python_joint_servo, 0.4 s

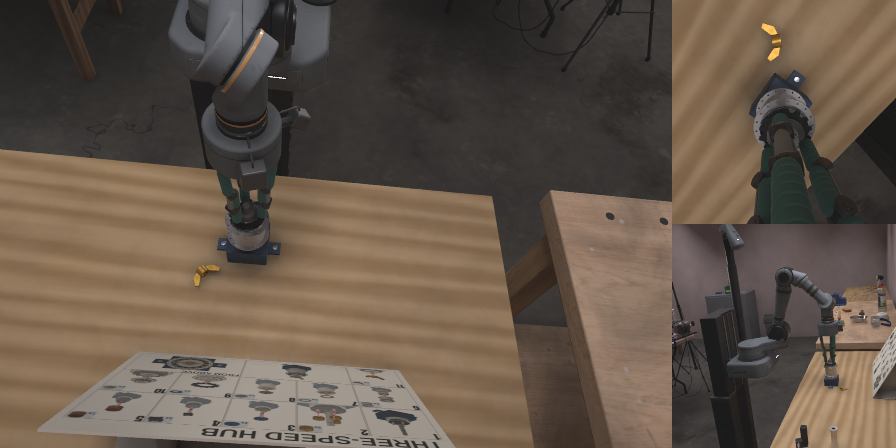R joints -30 29 6 129 -14 52 -1, 449 86 137, 0 0 -100, -19 -98 0, 31. Torso joints 774. Base. Camera 868 162 795, -52 9 -85, -3 99 12
arm.servo_j([-0.532, 0.507, 0.102, 2.257, -0.239, 0.909, -0.025])
arm.gripper.move(0.031)
torso.move(0.774)
base.move(0.000, 0.000, 0.000)

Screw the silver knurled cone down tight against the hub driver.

arm.servo_j([-0.422, 0.340, 0.081, 2.291, -0.232, 0.891, -0.872])
torso.move(0.775)
